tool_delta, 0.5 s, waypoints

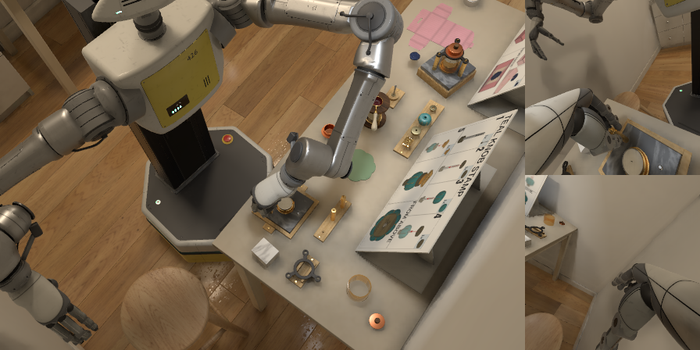R -488 1058 221, 0 100 0, 71 0 -70, 104, tips 9 -10 133, 25 112 135, 7 113 135, -11 113 131. L -81 1231 522, 0 100 0, 92 0 39, 6, tips 16 -37 134, 26 -58 136, 7 -60 135, -11 -44 71. Base. Camera 1301, -7 89 44, 100 8 0

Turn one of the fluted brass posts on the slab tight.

R501500500500500500500 L500500500500500544494t502484495i498506498m499506497r500500494 B500500500
